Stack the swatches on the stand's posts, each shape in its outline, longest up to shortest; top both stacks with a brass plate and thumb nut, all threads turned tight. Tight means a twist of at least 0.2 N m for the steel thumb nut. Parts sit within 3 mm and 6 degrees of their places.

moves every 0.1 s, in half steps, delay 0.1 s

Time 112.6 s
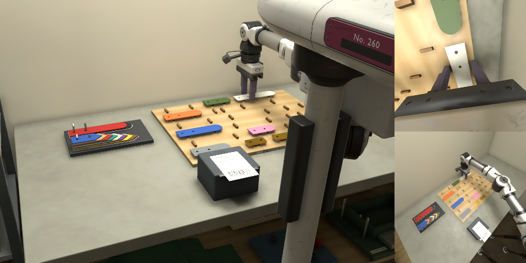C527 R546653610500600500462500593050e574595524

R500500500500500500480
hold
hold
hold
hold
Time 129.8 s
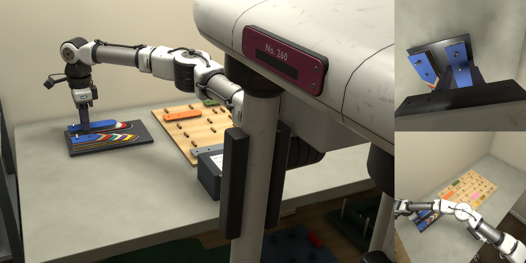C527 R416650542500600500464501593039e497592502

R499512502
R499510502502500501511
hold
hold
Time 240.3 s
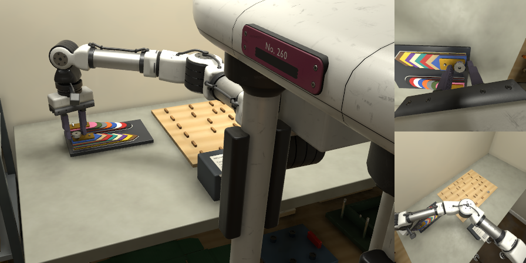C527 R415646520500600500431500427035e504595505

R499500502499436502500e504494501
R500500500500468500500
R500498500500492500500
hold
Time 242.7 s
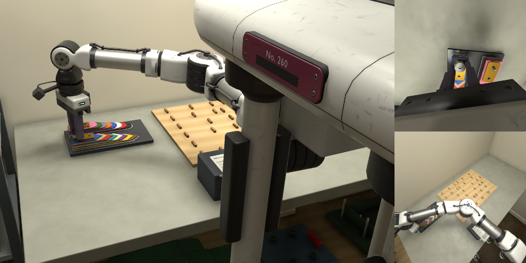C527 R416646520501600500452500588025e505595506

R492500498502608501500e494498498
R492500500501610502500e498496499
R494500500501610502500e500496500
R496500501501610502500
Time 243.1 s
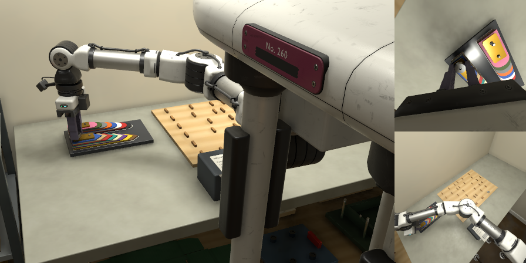C527 R416646520501600500527500596025e504595506

R496500501501608502500
R496500501502608501500e496498499
R496500501502602501500
R496500501502588501500
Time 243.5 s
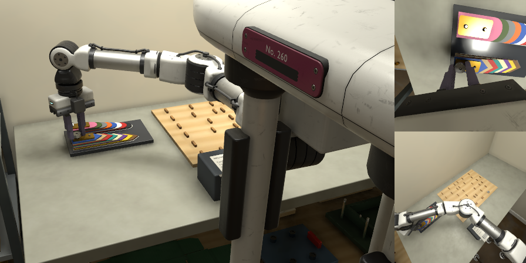C527 R416646520501600500585499552025e504595506

R496500501501572502500e502498501
R496500501501558502500
R496500499499542502500
R496500499500524500500
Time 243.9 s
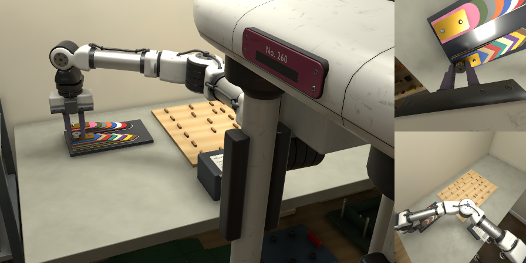C527 R416646520500600500599500514025e504595506

R496500499500514500500
R496500499500510500500
R496500499499510502500
R496500499499510502500
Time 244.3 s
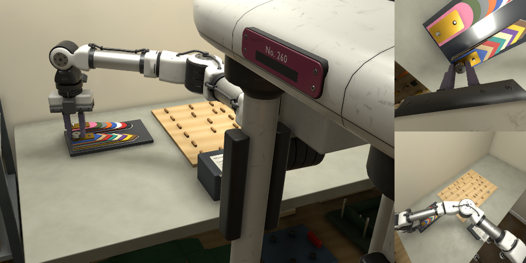C527 R416646520501600500600499506025e504595506

R496500499499510502500
hold
hold
R500500500500500500500
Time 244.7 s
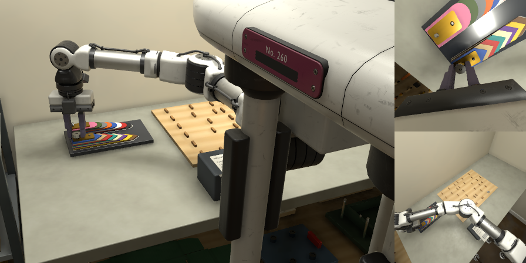C527 R416646520500600500600500503025e504595506

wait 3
R498500499500500500510
R498500499500500500509
hold
hold
R500500500
hold
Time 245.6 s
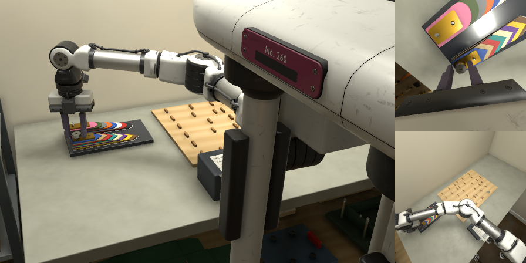C527 R415646520500600500600500503034e504595506

R502500501500498500500
R498500499500480500500
R497500497500452500500
R497500497500426500500
R500500500499408502500
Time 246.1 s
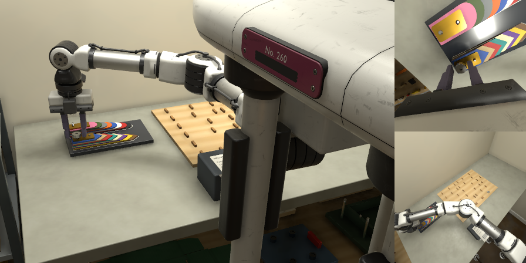C527 R415646520500600500597500525034e504596505

R500500500499410502500e499494502
R500500500500422500500
R500500500500452500500
R500502500500480500500
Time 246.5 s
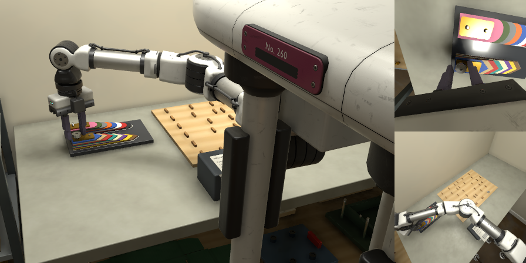C527 R415646520500600500566500575034e504595506

hold
hold
R504488501
R514478502500500500504
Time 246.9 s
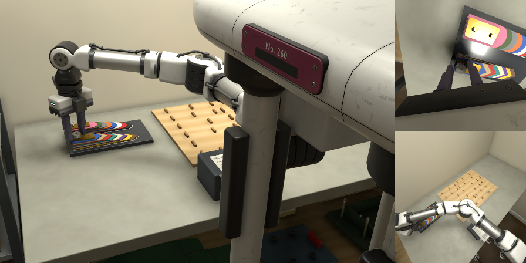C527 R415646520500600500563500577034e504595506

R540474505
R566478508e563488526
R592486513498496499500e587492531
R604496515498492499500e602502529
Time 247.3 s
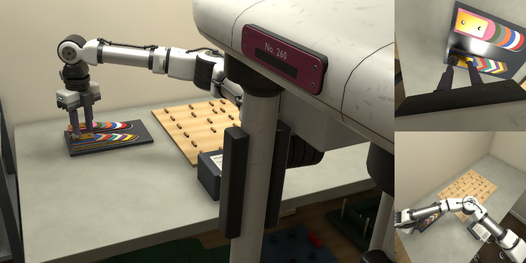C527 R425641521500600501563500578038e517593510

R610500514498486499500e612506523
R612500515500482500500e612506517
R612500515499480498500e606502509
R612500515499478498500
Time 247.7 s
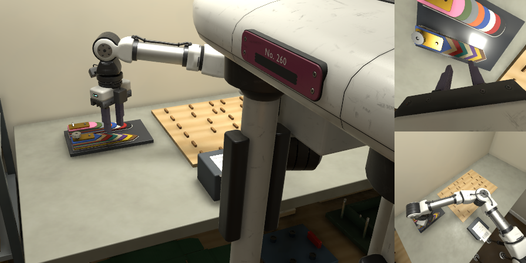C527 R447641524499600501554500584038e540594514

R613502513498478499500
R612500515500480500500
R610500514500480500500e602502483
R610500514498478499500
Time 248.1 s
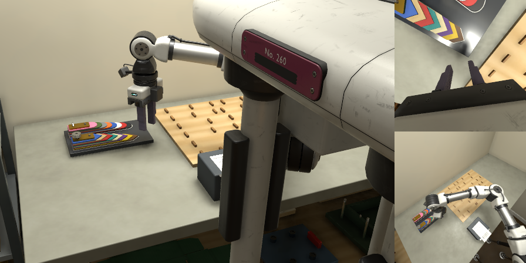C527 R471641527499600501541500591038e562596512

R610500514498478499500
R610500514499480498500
R610500514501480498500e592504461
R610500516500480500500e592500455
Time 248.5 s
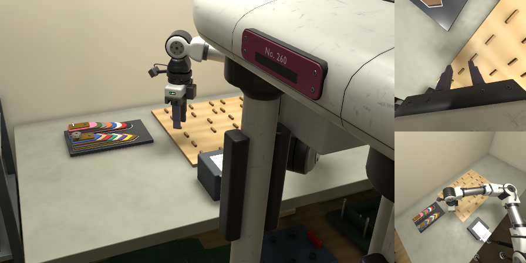C527 R494641530500600500527500596038e582598505

R610500516500480500500e586498452
R610500514498480499500
R610498514498478499500
R608500514500478500500
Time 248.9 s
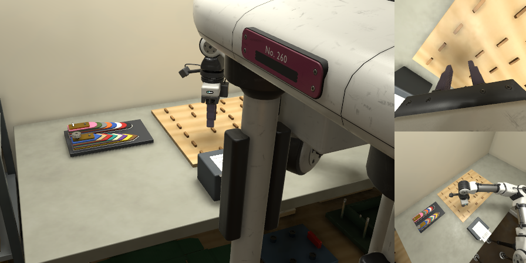C527 R517641533499600500512500599038e599599494

R608500514501480498500
R610500514501480498500
R610500516500480500500
R610500514500480500500
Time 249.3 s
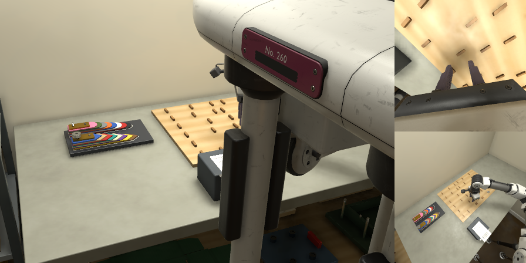C527 R539641536500600500497500600038e612602482

R610500514500480500500
R610500516501478498500e543454442
R610502516501478498500e537448444
R610500514501480498500e531478450
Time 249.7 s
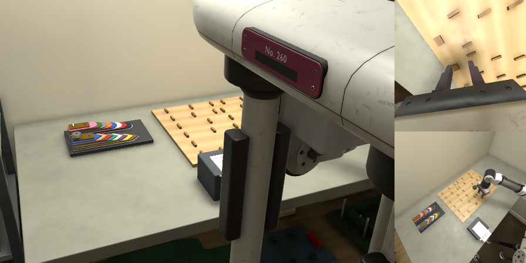C527 R562641540500600500482500598038e620597470

R600506514500480500500e524508459
R588508512500480500500e518504466
R560514509500482500500
R534518505500488500500
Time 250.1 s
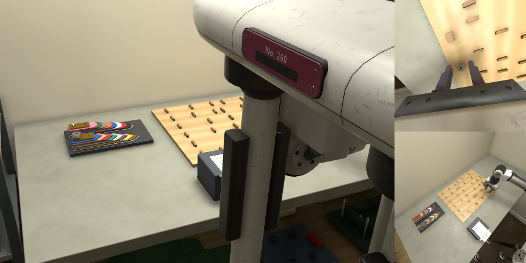C527 R582642542500600500468500595038e624598463

R514514502
hold
hold
hold
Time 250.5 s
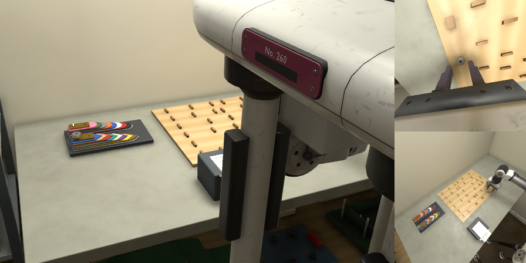C527 R585645542500600500464500593038e625599462

R498514501
R498530501500498500500
R498540501
R499536502
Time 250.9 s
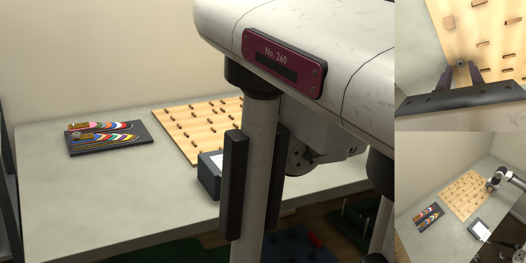C527 R585650543500600500464500593038e624602462

R500528500
R500516500
hold
R500502500
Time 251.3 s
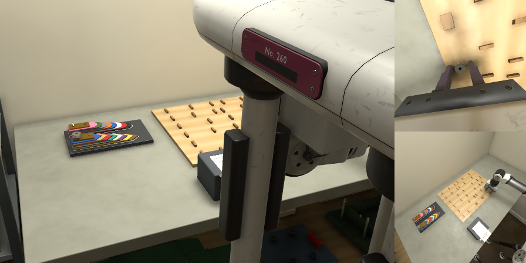C527 R585654543500600500464500593038e624605462

R500502500500500500478
hold
hold
hold
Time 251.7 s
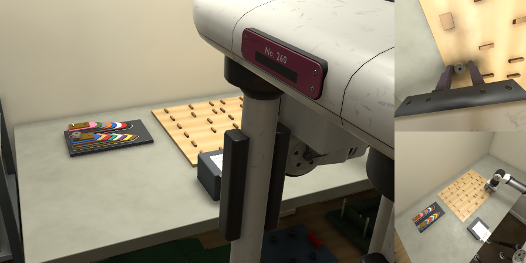C527 R585654543500600500464500593026e624605462

hold
hold
R500496500
R500486500
R500470500e499480504
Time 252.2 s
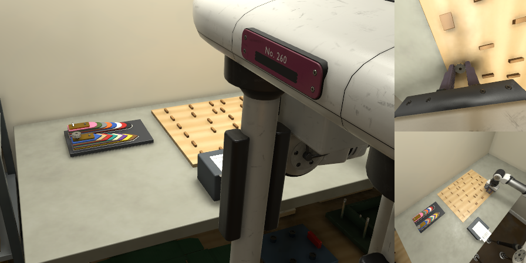C527 R585653543500600500464500593025e624604462

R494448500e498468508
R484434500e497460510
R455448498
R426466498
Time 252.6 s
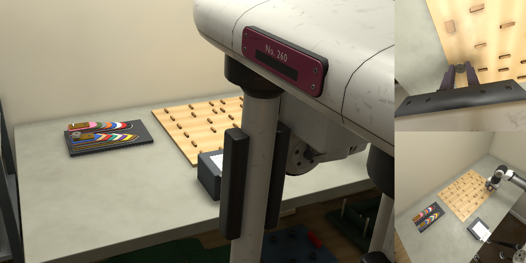C527 R581642543500600500464500593025e624598464

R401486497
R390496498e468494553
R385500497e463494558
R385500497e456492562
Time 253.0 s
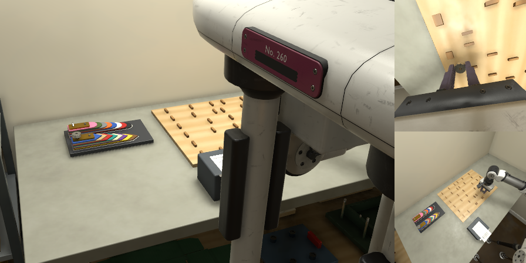C527 R559640542500600500464500593025e617596475

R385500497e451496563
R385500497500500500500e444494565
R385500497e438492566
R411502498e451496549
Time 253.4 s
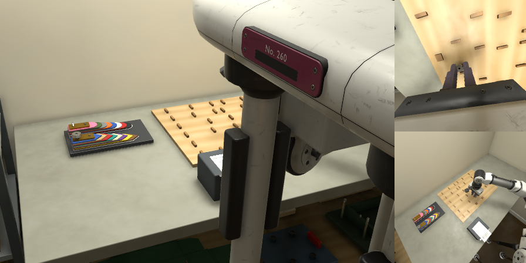C527 R534640542500600500464500593016e606595488

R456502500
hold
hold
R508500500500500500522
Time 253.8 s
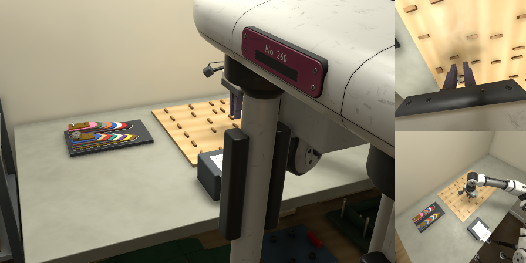C527 R529640542500600500464500593016e603595491

R521502500
R543504502
R560504500
R568508500
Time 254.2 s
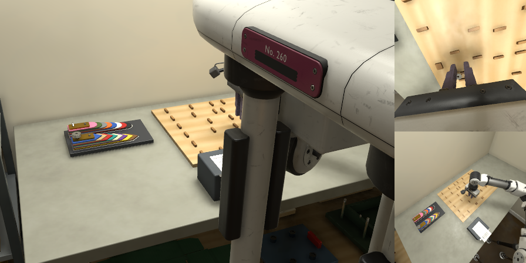C527 R537641542500600500464500593033e607596487

R566510502e536502460
R551510502e525500472
R533508501
hold
